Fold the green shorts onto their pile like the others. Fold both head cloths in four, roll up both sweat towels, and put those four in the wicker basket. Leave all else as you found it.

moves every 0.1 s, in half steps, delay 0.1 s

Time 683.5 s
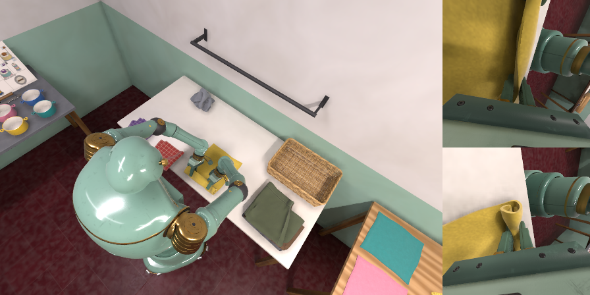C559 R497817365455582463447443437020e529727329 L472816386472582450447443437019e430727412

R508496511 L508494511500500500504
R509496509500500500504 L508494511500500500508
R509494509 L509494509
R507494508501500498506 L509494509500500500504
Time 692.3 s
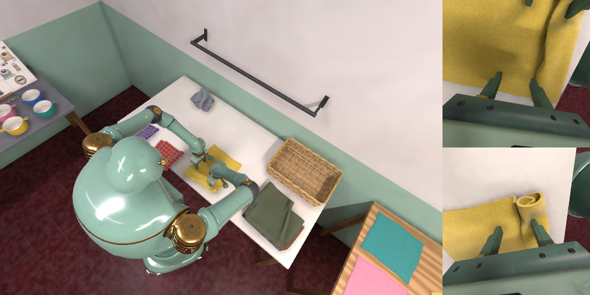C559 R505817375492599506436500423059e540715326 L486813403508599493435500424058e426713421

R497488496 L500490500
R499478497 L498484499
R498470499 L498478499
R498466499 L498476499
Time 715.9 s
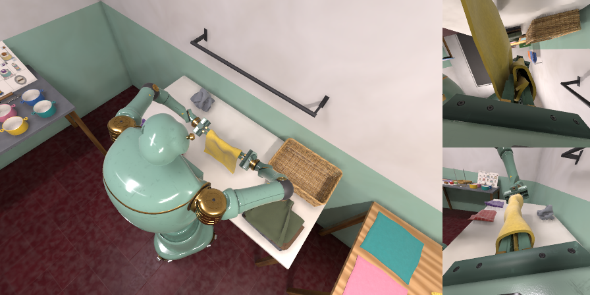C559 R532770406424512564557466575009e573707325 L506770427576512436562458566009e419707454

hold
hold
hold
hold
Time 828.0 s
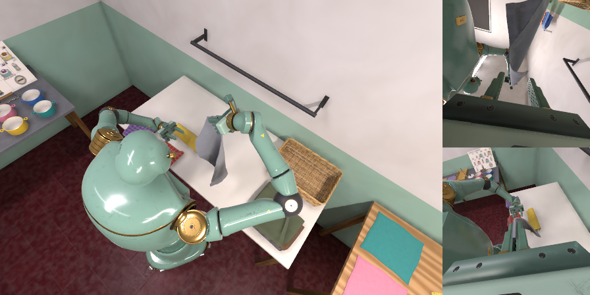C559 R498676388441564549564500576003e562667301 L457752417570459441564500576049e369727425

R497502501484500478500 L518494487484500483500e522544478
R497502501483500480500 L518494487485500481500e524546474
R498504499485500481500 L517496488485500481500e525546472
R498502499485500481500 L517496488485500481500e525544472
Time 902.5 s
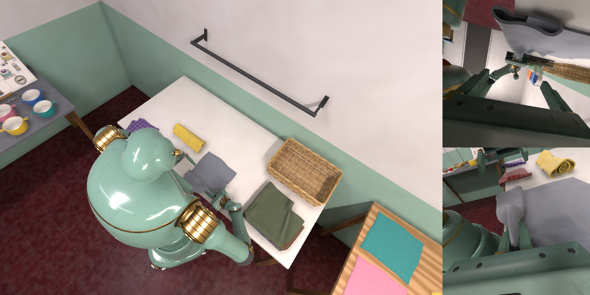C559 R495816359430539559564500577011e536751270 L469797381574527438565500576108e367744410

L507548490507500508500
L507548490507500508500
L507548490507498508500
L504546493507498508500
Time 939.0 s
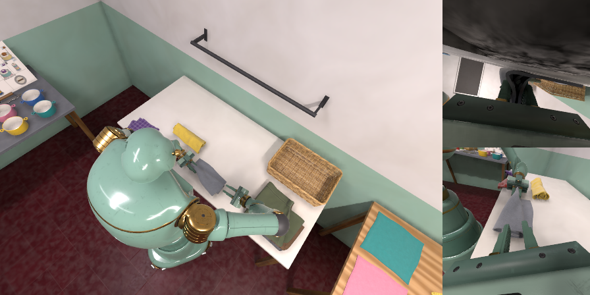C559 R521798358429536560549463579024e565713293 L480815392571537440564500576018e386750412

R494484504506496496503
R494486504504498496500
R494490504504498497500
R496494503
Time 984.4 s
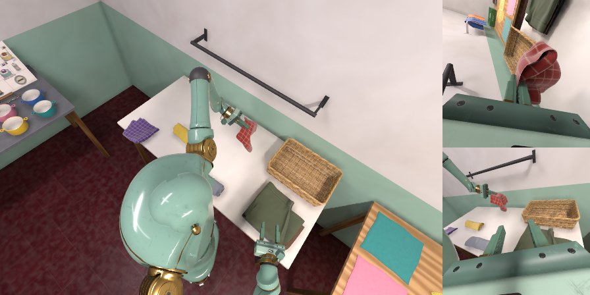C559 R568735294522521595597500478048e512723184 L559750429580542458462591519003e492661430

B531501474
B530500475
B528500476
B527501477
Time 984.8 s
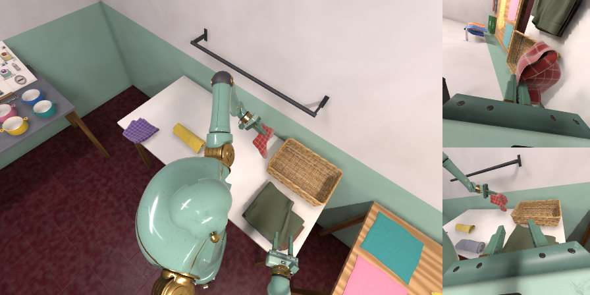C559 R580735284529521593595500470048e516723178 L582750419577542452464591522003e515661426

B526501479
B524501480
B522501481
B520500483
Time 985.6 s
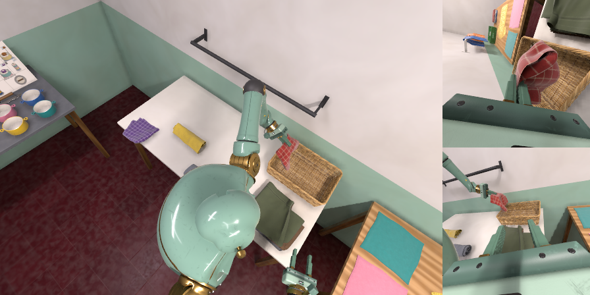C559 R595735268539521590592500460048e520723170 L612750402571542444467591526003e545661416

B510500491
B509501493
B507500495
B504500497
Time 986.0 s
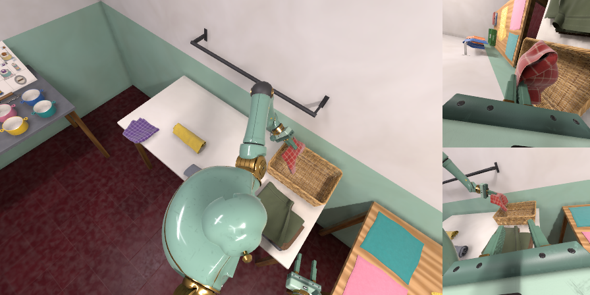C559 R598735265541521589591500458048e521723168 L618750398570542442467591527003e552661414

hold
hold
hold
hold
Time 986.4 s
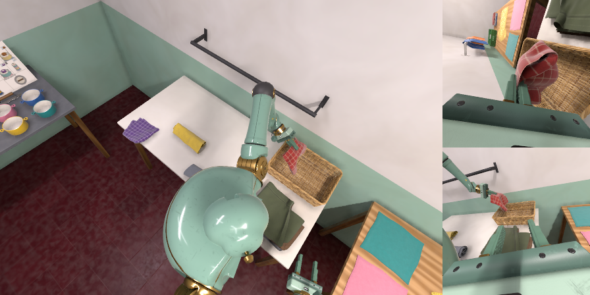C559 R598735264541521589591500458048e521723168 L618750398570542442467591527003e553661413

hold
hold
hold
hold
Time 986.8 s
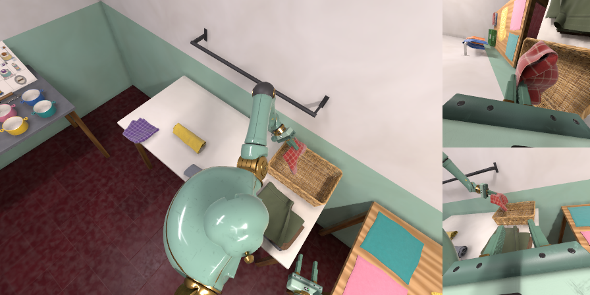C559 R598735264541521589591500458048e521723168 L618750398570542442467591527003e553661413

hold
hold
hold
hold
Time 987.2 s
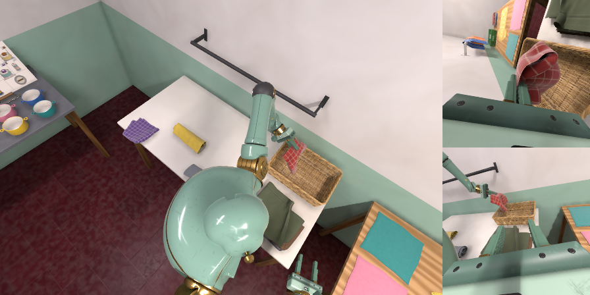C559 R598735264541521589591500458048e521723168 L618750398570542442467591527003e553661413

hold
hold
hold
hold
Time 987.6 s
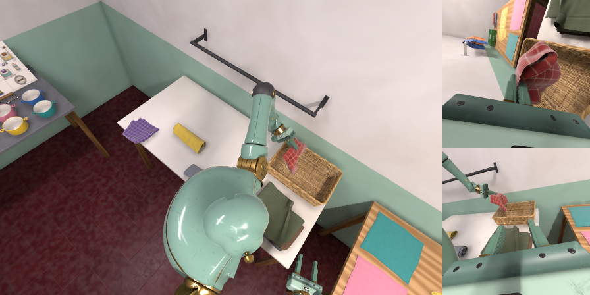C559 R598735264541521589591500458048e521723168 L618750398570542442467591527003e553661413

hold
hold
hold
hold
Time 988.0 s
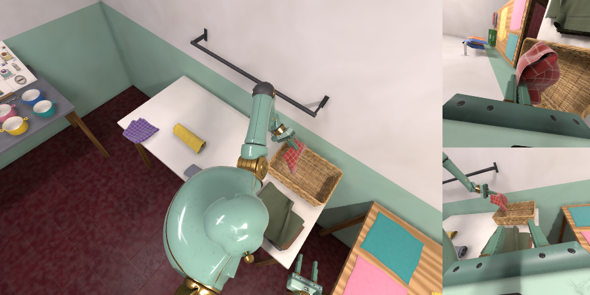C559 R598735264541521589591500458048e521723168 L618750398570542442467591527003e553661413

hold
L503500499
L506502496
L512502495502500501500
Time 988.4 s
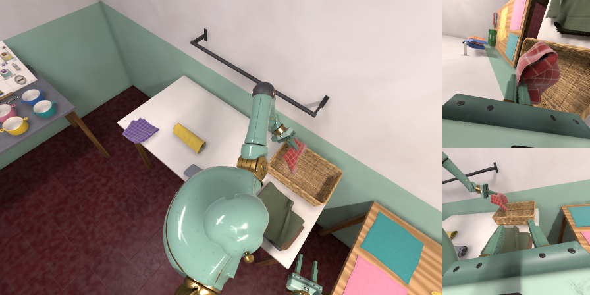C559 R598735264541521589591500458048e521723168 L619750397570542442467591527003e553662414

L515504492
L522506488503500504500
L527508487503500504500
L530510486503500504500
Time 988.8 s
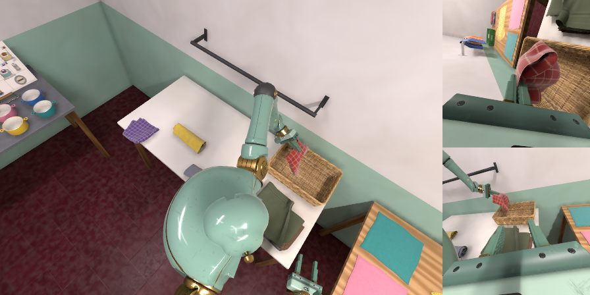C559 R598735264541521589591500458048e521723168 L624752395569544442466590528003e555662413

L530510486504500502500
L530510486504500502500
L529510483503500504500
L529512483504500504500
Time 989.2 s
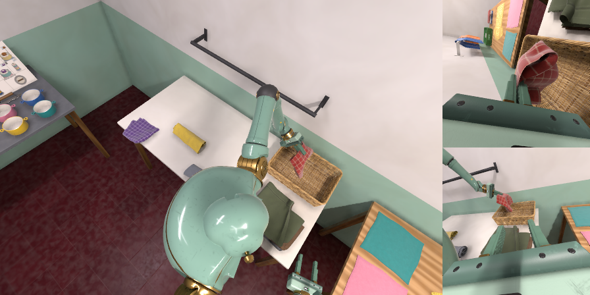C559 R598735264541521589591500458048e521723168 L630754392567547443464588530003e559665414

L528512485
L528512485504500502500
L528512485503500504500
L528512485503500504500
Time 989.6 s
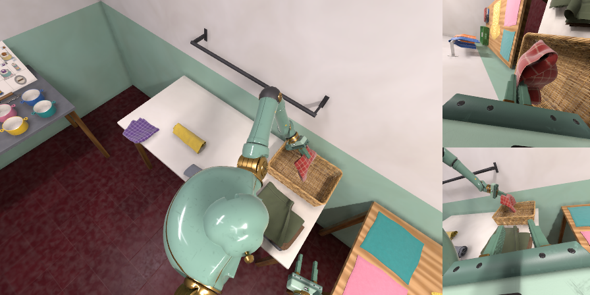C559 R598735264541521589591500458048e521723168 L637757388566550444461587532003e562668414

L528512485505500503500
L526514484504500504500
L526514484504500504500
L529514483504500504500
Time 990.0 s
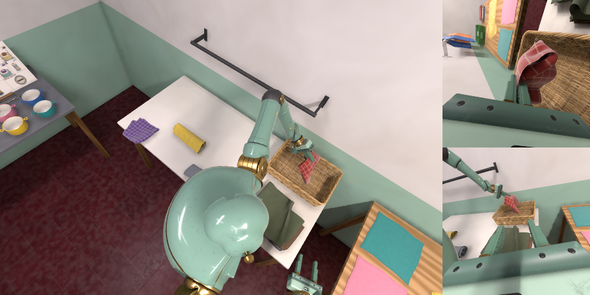C559 R598735264541521589591500458048e521723168 L643761385564554446459584535003e566671413

L529514483
L526516484503498504500
L526516484504498504500
L526516484504500504500
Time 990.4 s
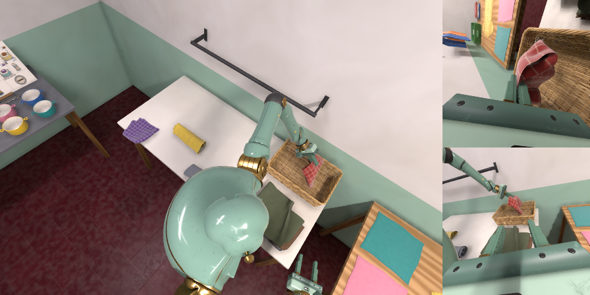C559 R598735264541521589591500458048e521723168 L649764381563556447457583536003e568675413

L526516484504500504500
L526516484504500504500
L524516483504500504500
L523518485504500504500
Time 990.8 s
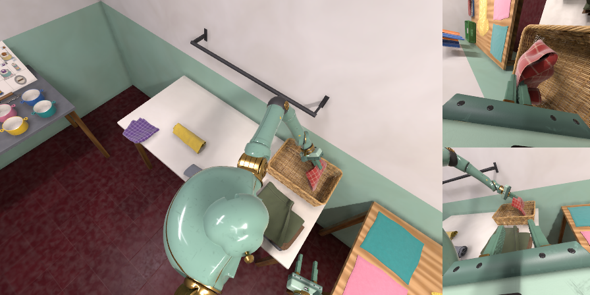C559 R598735264541521589591500458048e521723168 L655768378561560449454580539003e572679412

L522520484504500504500
L522522484504500504500
L520522483504500504500
L518524487504500504500
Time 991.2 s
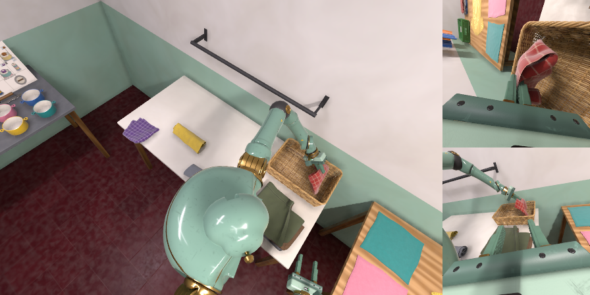C559 R598735264541521589591500458048e521723168 L660773374559564451451577541003e576685411

L517524488504500504500
L513522488503500504500
L511518492503500504500
L507512495
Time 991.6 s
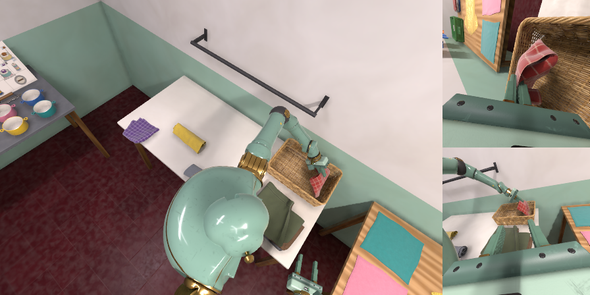C559 R599735264541521589591500458048e521723168 L663778371556567452449574543003e578693410

L504506497
hold
hold
hold
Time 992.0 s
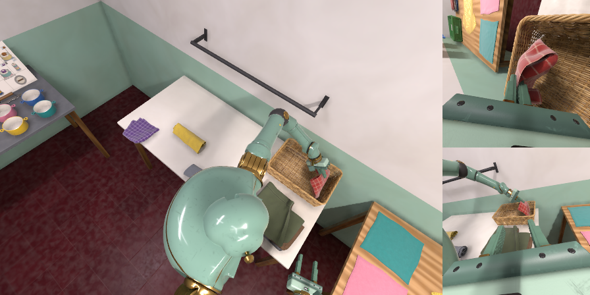C559 R598735264541521589591500458048e521723168 L664779371556568453448573544003e578696410

hold
hold
L499498497
hold
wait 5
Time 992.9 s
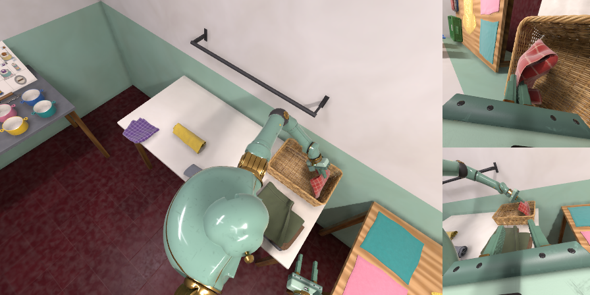C559 R598735264541521589591500458048e521723168 L664779371556568453448573544003e578696410

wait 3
L500500500
L501504498
L504508497
L504510497
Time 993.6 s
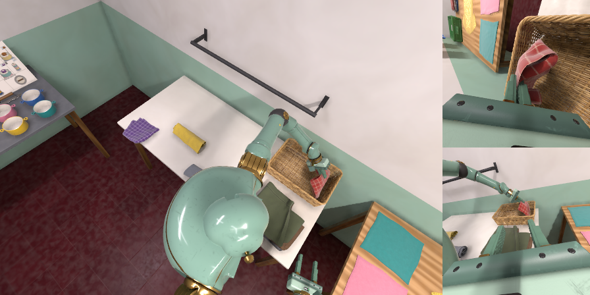C559 R598735264541521589591500458048e521723168 L664780370556568452448573544003e578698409

L504512497
L502514496
L498512499
L498510504
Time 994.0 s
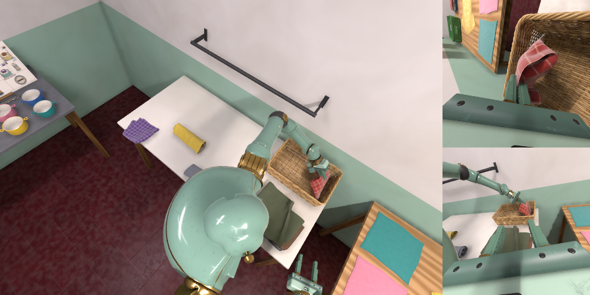C559 R598735264541521589591500458048e521723168 L665783369556568452448573544003e578701409

L495508506
L489508508
L487506509502500501500
L486504511
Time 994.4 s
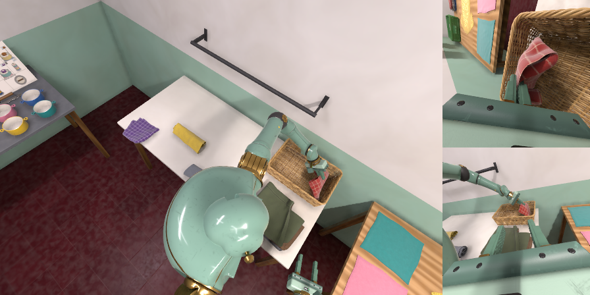C559 R598735264541521589591500458048e521723168 L664785371556568453448573544003e577702409

L482504513
L481506515
L482506513
L485506512
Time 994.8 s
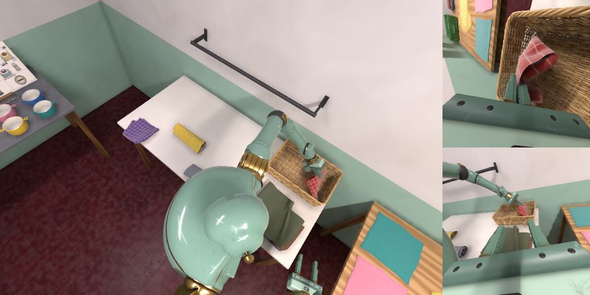C559 R598735264541520589591500458048e521723168 L660786374556568453448573544003e576700410

L486506511
L486506511
L486508511
L486510511502500501500
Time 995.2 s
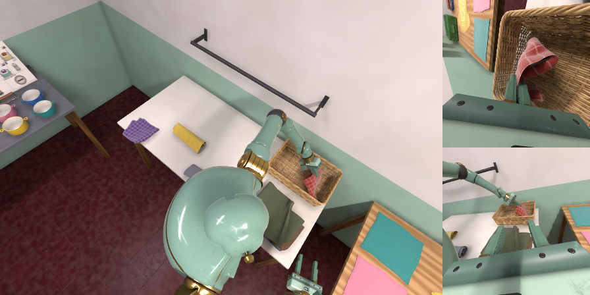C559 R598735264541520589591500458048e521723168 L657788377556568453448573544003e576698410

L488510510
L488510510501500503500
L487510509501500503500
L487510509
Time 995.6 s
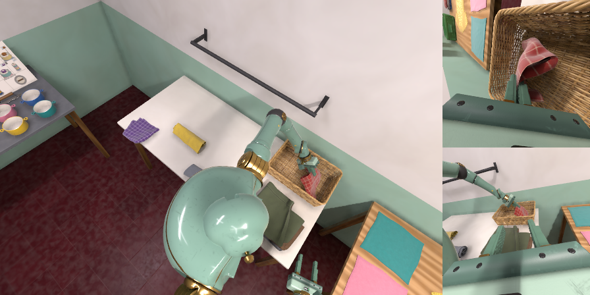C559 R598735264541521589591500458048e521723168 L654790379555569454447572545003e575698411

L488510510502500501500
L487510512
L487510512501500503500
L488512510
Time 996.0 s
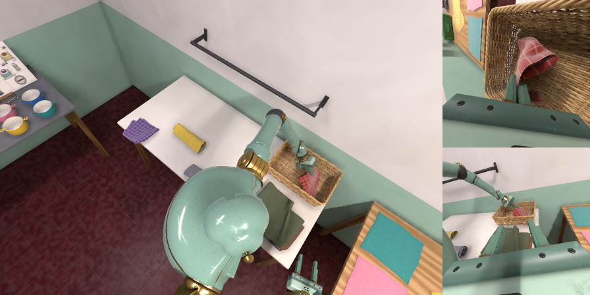C559 R598735264541521589591500458048e521723168 L652793381554570454446571545003e575699411

L487512509502500501500
L487512509504500502500
L488510510
L489510508501500503500
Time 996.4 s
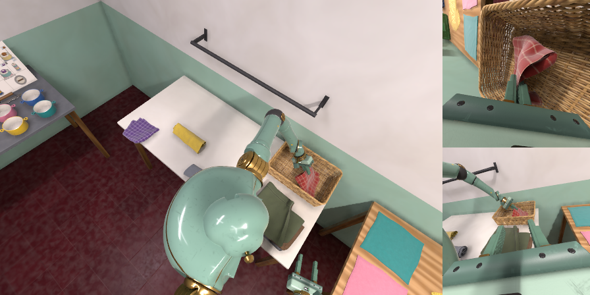C559 R598735264541521589591500458048e521723168 L649796383554572455445570546003e574700411

L488512510503500504500
L488512510
L488512510502500501500
L489510508502500501500
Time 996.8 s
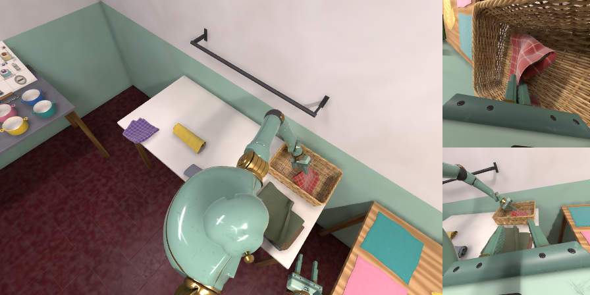C559 R598735264541521589591500458048e521723168 L647798385552573456444568547003e574700411

L490510506501500503500
L493508505501500503500
L496504504
L496502503
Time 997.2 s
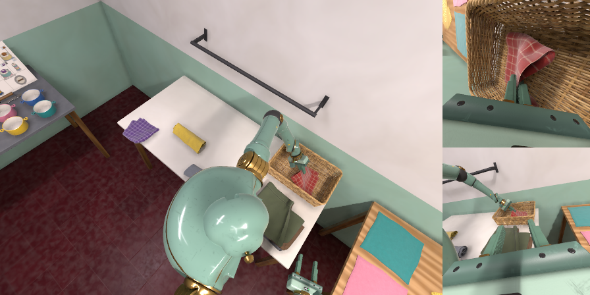C559 R598735264541521589591500458048e521723168 L645801387551574457443567548003e573702411

hold
hold
L501500503
L502500505
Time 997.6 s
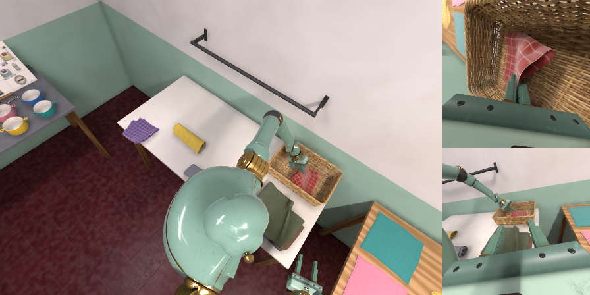C559 R598735264541521589591500458048e521723168 L645801387551574457443567548003e573702411

L504500509502500501500
L505500512
L509502513
L508504515502500501500
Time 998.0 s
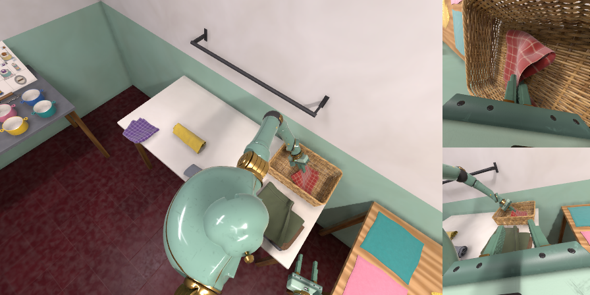C559 R598735264541521589591500458048e521723168 L646801390551575457443567548003e573704411

L507506513
L504508509
L498510508502500501500
L493512505
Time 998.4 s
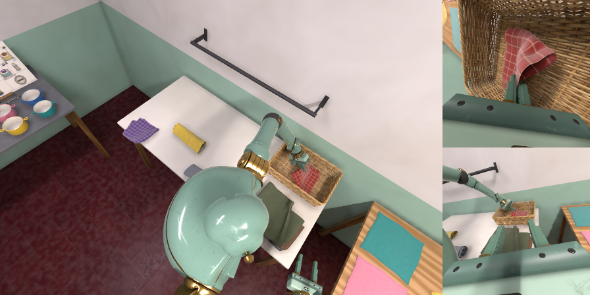C559 R598735264541521589591500458048e521723168 L647803392550575458443566549003e573706410

L491516504501498503500
L491516504
L492512503504500502500
L489510499
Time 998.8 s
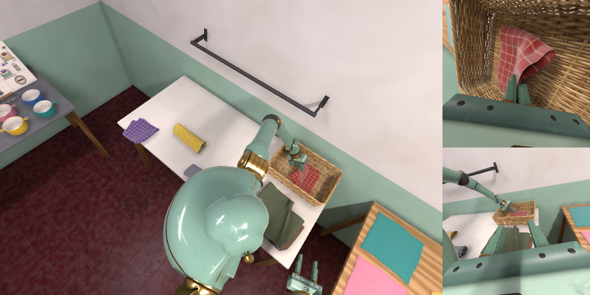C559 R598735264541521589591500458048e521723168 L645807393549577459441564549003e572708410

L488508496501500503500
L486506493501500503500
L485504490
L486504488501500503500
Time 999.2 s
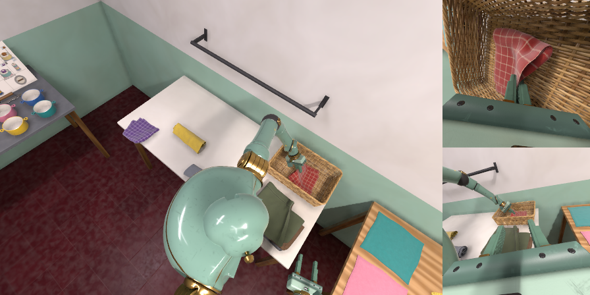C559 R598735264541521589591500458048e521723168 L642808391548578460440563550003e572708410

L486502488503500504500
L489500490
L492500494
L494500495
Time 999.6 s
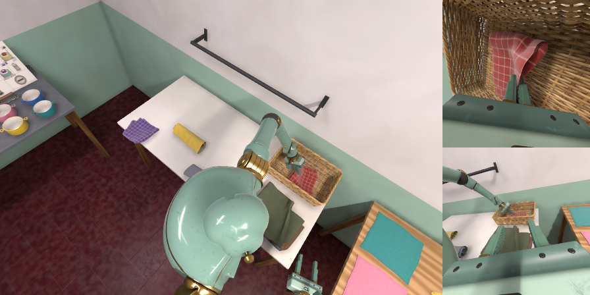C559 R598735264541520589591500458048e521723168 L640809389547579461440561551003e572707411

hold
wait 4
L499500502
L499502502
L496506503
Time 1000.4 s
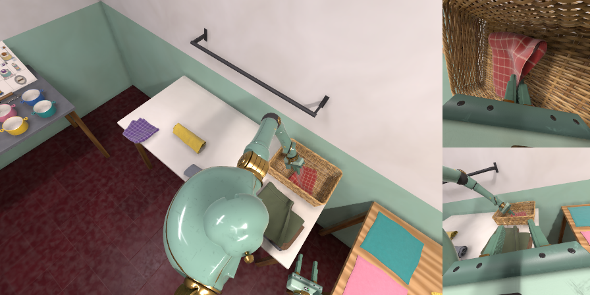C559 R598735264541521589591500458048e521723168 L640809389547579461440562551003e571707411

L496508504
L496508504
L496508503
L495508502
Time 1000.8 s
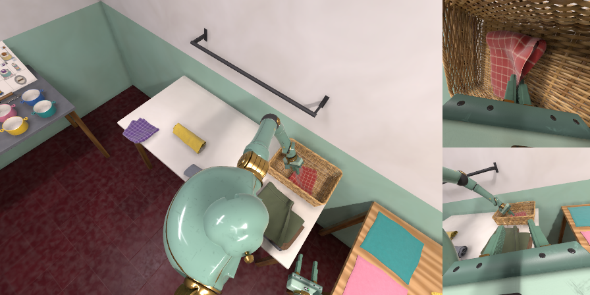C559 R598735264541521589591500458048e521723168 L639811390547579461440562551003e571709411

L495508502
L494508499
L491506495
L489506495
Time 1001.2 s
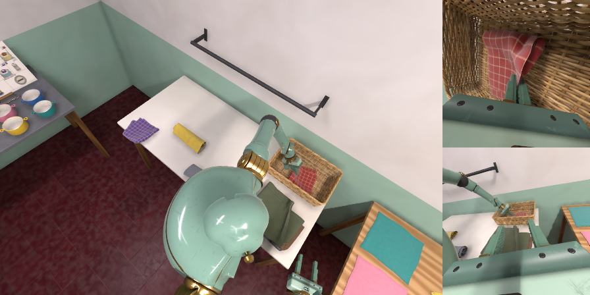C559 R598735264541521589591500458048e521723168 L638813390547579461440562551003e570710411

L492506494
L494504495
L495502497
hold
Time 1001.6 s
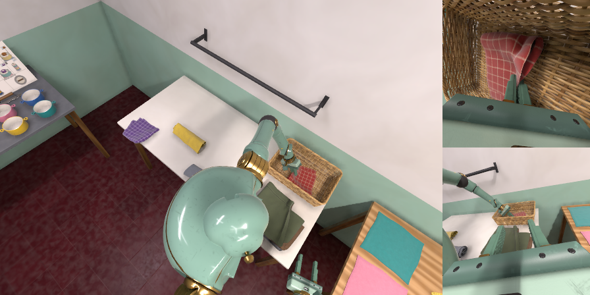C559 R598735264541521589591500458048e521723168 L637814388547579461440562550003e569711411

hold
hold
L502496496500500500511
L504492496500500500522
L502492496
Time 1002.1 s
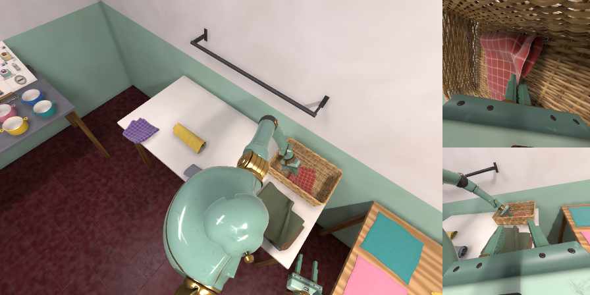C559 R598735264541521589591500458048e521723168 L637813388548579461440562550020e569710411

L501492498
L497494501
L496496504502502501503
L492496507503500504500
